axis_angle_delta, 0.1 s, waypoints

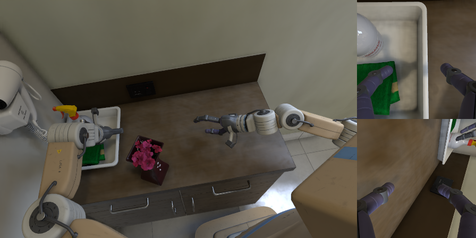R 493 106 87, 47 73 -49, 17 47 86, 68, tips 0 -43 146, 0 42 147. L 566 463 96, 50 -7 -86, -12 -99 1, 75, tips 0 46 147, 0 -45 147. Camera 73 250 843, 53 -7 -84, -25 -96 -8

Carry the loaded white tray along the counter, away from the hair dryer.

right position: 0.9 1.1 -0.8; rotation: -0.44 -0.87 -0.22 5.9; gripper: 6.9; thumb: 0.0 0.0 0.0; index: 0.0 0.0 0.0
left position: 3.3 -1.8 -1.6; rotation: 0.57 0.80 -0.18 5.4; gripper: 7.5; thumb: 0.0 0.0 0.0; index: 0.0 0.1 0.0
